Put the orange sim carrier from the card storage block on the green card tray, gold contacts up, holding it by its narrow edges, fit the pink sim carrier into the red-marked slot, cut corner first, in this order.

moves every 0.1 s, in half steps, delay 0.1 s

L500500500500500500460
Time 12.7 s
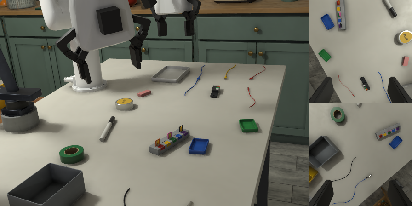C522 R476553419505599513591491540089e368476405 L510558508500599484428511569089e432473586

L499502496500496500460
L498506490503492500460
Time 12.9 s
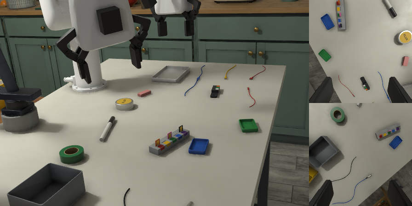C522 R476553419505599513591491540089e368476405 L510558507500599484427511568088e432473586

L494516477508484501500
L493522466511474502460
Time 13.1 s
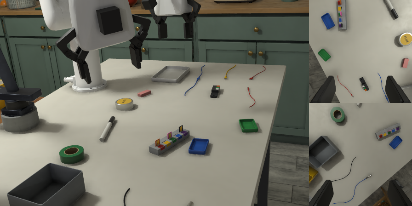C522 R476553419505599513591491540089e368476405 L510559506500599486425510566079e432473585

L489528456512468504460
L491528452514464502464
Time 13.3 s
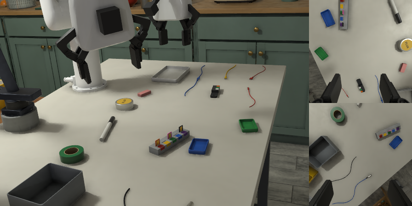C522 R476553419505599513591491540089e368476405 L509562501500600492416505555057e436473579

L488528452514464502500
L488528452514466502500
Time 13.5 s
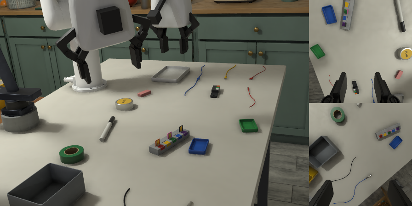C522 R476553419505599513591491540089e368476405 L507565495500600497410501543039e439473573

L490530451514464502500
L487530450514464502500
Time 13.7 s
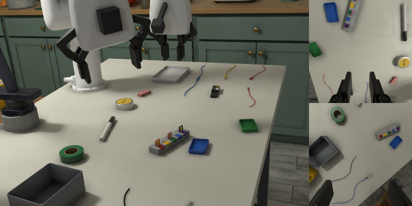C522 R476553419505599513591491540089e368476405 L506569490499600503405498530030e442474567

L488528452514464502500
L488530452514464502500
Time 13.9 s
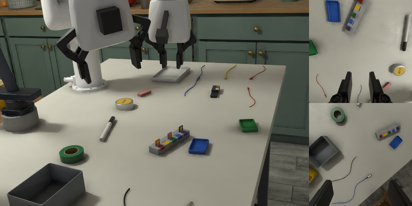C522 R476553419505599513591491540089e368476405 L505572485497600507402496517030e445476560

L489530454514464502500
L490528451512464504500
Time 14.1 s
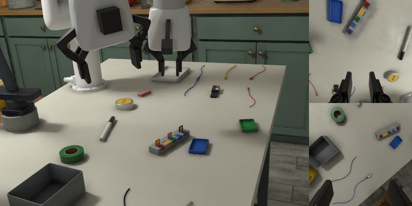C522 R476553419505599513591491540089e368476405 L504575480495599512400495503030e448478554

L490528451512466504500
L488530452514464502500
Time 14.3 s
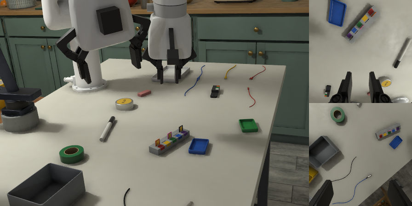C522 R476553419505599513591491540089e368476405 L503578475492598516401493489030e451481548

L487530450514464502500
L488530452514464502500
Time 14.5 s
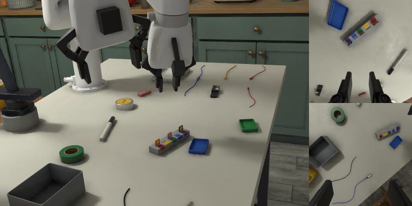C522 R476553419505599513591491540089e368476405 L501580470489598519402493479030e452483544

L491530452512464504500
L487532450513466505500
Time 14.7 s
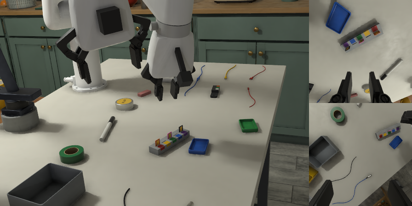C522 R476553419505599513591491540089e368476405 L500584464484596523408494462030e455491535

L489534454515464504500
L489538456514464502500
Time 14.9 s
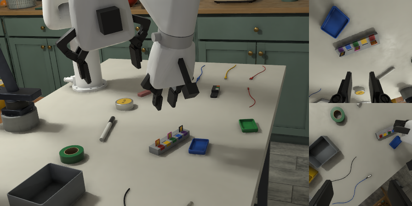C522 R476553419505599513591491540089e368476405 L499588459480594526414495450030e458497529

L490538458512464504500
L490538461512466504500
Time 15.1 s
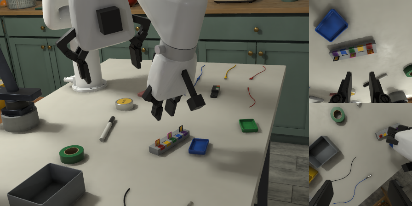C522 R476553419505599513591491540089e368476405 L498591455476593527419497441030e459500526

L494530467511472502500
L494522477507482503500
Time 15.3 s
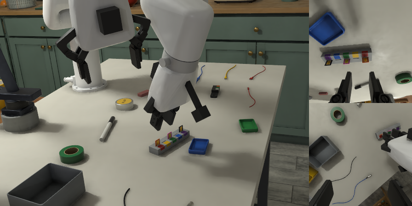C522 R476553419505599512591491540089e368476405 L497596451471591529428500430030e462510520

L498512487503490500500
hold
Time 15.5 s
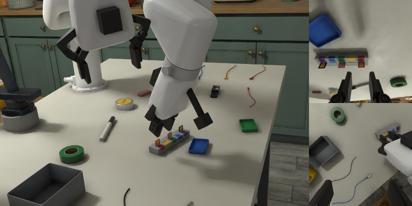C522 R476553419505599513591491540089e368476405 L497597449470591529432500427030e463513519

hold
hold
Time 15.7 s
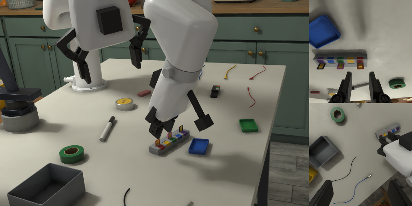C522 R476553419505599513591491540089e368476405 L496597449470591529432500427030e463513519

hold
L498506501
L500514503501498502500
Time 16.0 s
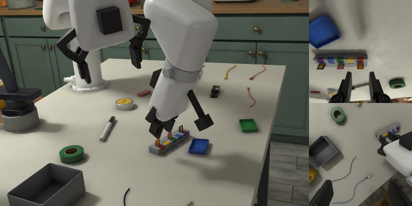C522 R476553419505599513591491540089e368476405 L496598449470591529432500427030e463513519

L500524503
L501530502500498500494
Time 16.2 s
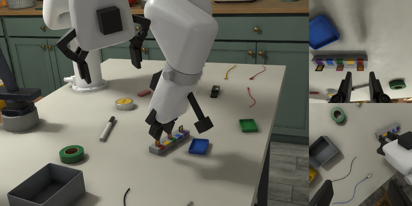C522 R476553419505599513591491540089e368476405 L496599449469590529432500426030e463513519

L499530498
L500526500
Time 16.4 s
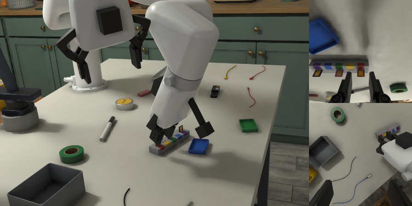C522 R476553419505599513591491540089e368476405 L496603449469590529433500426030e464515518

L500516500
L500508500
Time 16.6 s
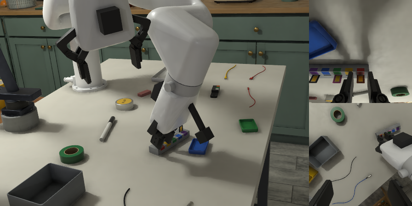C522 R476553419505599513591491540089e368476405 L496605449469591529433500426024e464516518

hold
L500502500
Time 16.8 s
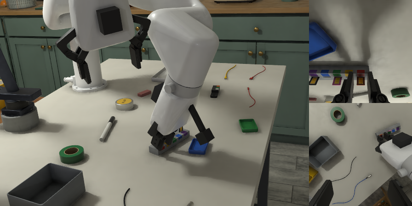C522 R476553419505599513591491540089e368476405 L496606449469591529433500426024e464516518

L500500500500500500487
hold
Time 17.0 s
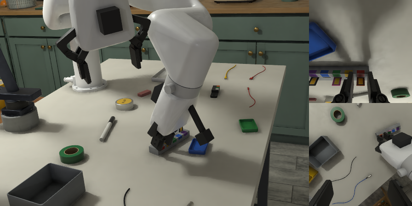C522 R476553419505599513591491540089e368476405 L496606449469591529433500426024e464516518

L500500500
hold
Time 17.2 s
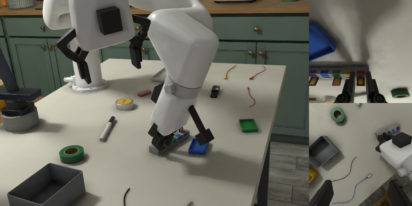C522 R476553419505599513591491540089e368476405 L496606449469591529433500426015e464516518

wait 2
L500496500
L500492500500500500490
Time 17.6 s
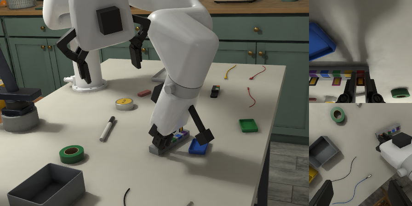C522 R476553419505599513591491540089e368476405 L496606449469590529433500426015e464516518

L500484500497500500500
L501476502496498498500
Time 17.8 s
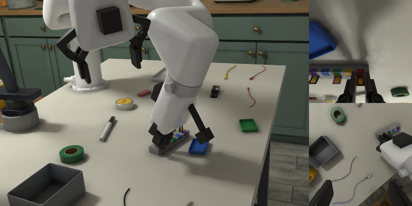C522 R476553419505599513591491540089e368476405 L496605449469591529433500426015e464516518

L505466504491494491500e477452516
L509460509489488484500
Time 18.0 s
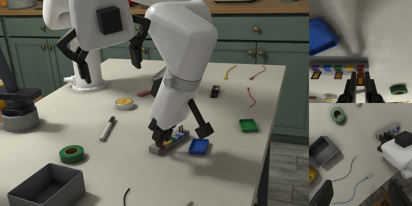C522 R476553419505599513591491540089e368476405 L497601450471592525434500425014e462510520

L518460515484484477500
L531466523480482472500
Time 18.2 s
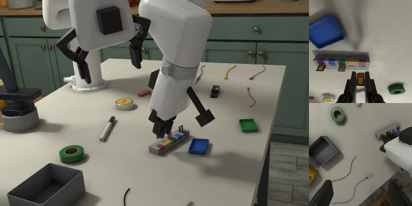C522 R476553419505599513591491540089e368476405 L498596451477596518439500421014e457502524

L540476526480482472500
L547482528480482472500
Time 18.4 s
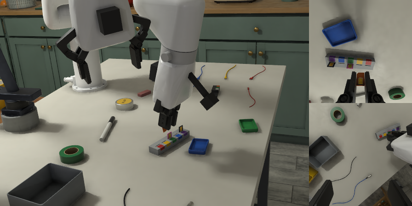C522 R476553419505599513591491540089e368476405 L503594454486599510444500417014e454495529

L555488533482482471500
L561490535483482468500
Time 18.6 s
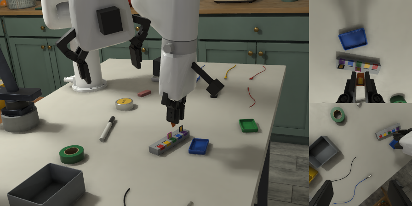C522 R476553419505599513591491540089e368476405 L509592457496600503450500413014e452490534

L560492533484482470500
L562494532485482469500
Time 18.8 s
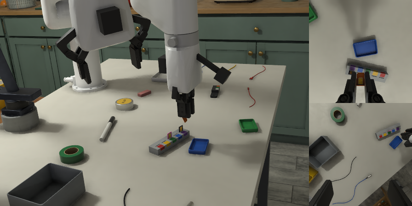C522 R476553419505599513591491540089e368476405 L515591461507600497456500410014e450487538

L562500532487482468500
L559506532489482466500
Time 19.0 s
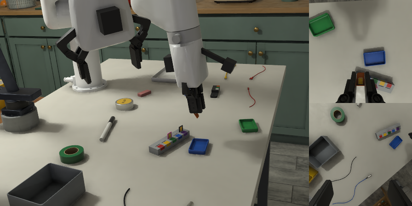C522 R476553419505599513591491540089e368476405 L522591464519598493463500407014e449485540

L558510530490482465500
L558510527490482465500
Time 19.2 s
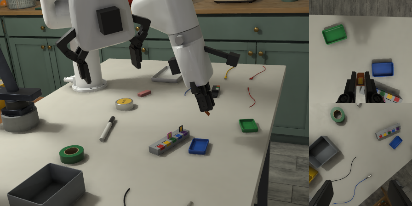C522 R476553419505599513591491540089e368476405 L528592468531595491469501405014e447485540

L556514527490482465500
L553516526490482465500
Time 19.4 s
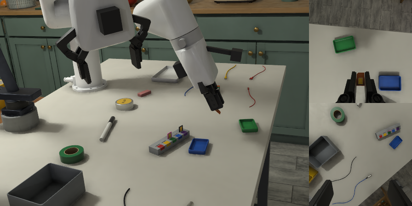C522 R476553419505599513591491540089e368476405 L533593470540591490474501403014e446485539

L542520522493482466500
L534522517496482466500
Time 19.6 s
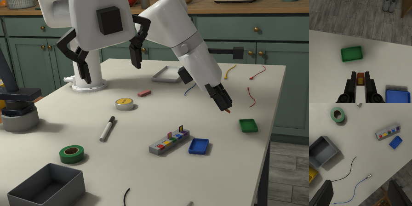C522 R476553419505599513591491540089e368476405 L539595474554583491483500401014e441490531

L527524510496482466500
L522522507496484466500
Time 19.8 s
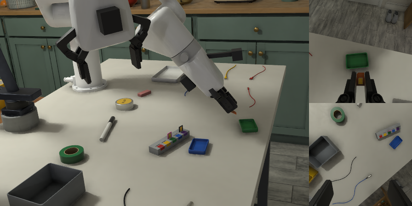C522 R476553419504599513591491540089e368476405 L542598475564576493489500401014e435497523

L515518504498488472500
L510512500499492481500
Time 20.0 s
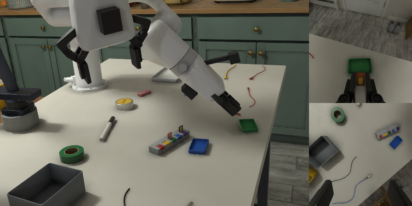C522 R476553419504599513591491540089e368476405 L543600476571571495493500400014e431501519

L506506501499496488500
hold
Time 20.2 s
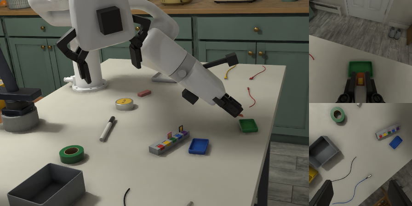C522 R476553419505599513591491540089e368476405 L544601476575566496496499400014e425509514

hold
hold
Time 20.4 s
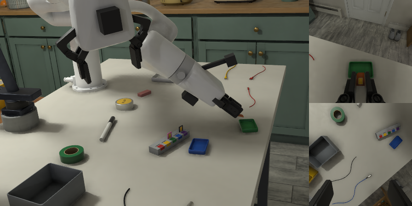C522 R476553419505599513591491540089e368476405 L544601476576565497496500400014e424510514

L506504498
L516508498
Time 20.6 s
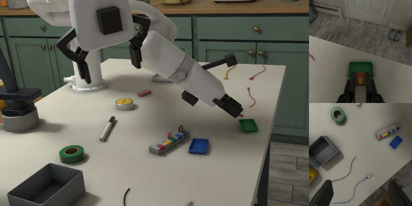C522 R476553419505599513591491540089e368476405 L544601476576565497496500400014e424510514

L526516499
L529520499
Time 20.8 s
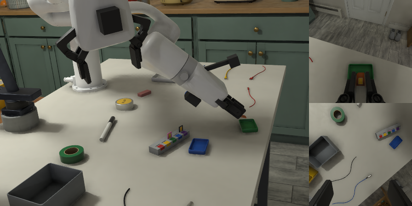C522 R476553419505599513591491540089e368476405 L546602476575566497496500400014e426510513

L523520498
L514518500
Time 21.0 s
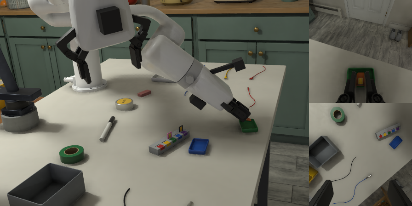C522 R476553419505599513591491540089e368476405 L550605476575566497496500400014e430513512

L504516499
L501512502
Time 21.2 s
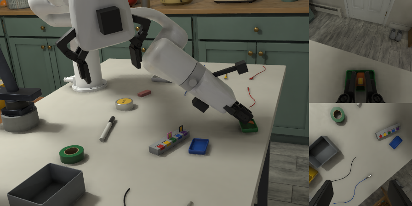C522 R476553419505599513591491540089e368476405 L551606476575566497496500400014e431514511

L499508498500500500500
L500506500
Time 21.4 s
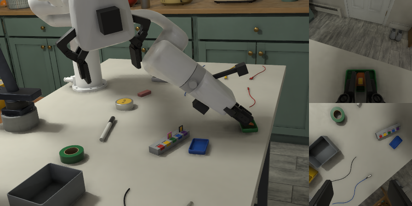C522 R476553419505599513591491540089e368476405 L551607476575566497496500400014e431515511

hold
hold
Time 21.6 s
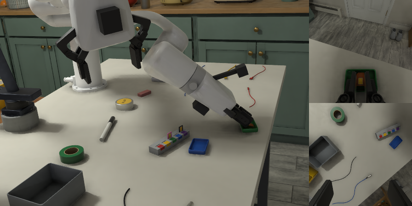C522 R476553419505599513591491540089e368476405 L551608476575566497496500400014e431516510

hold
L500500500500500500510
L500500500500500500508
hold
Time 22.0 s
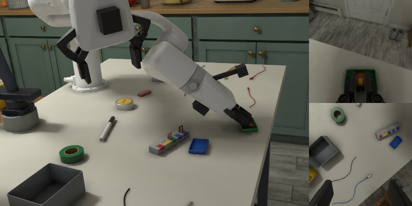C522 R476553419505599513591491540089e368476405 L551608476575566497496500400014e431516510

hold
hold
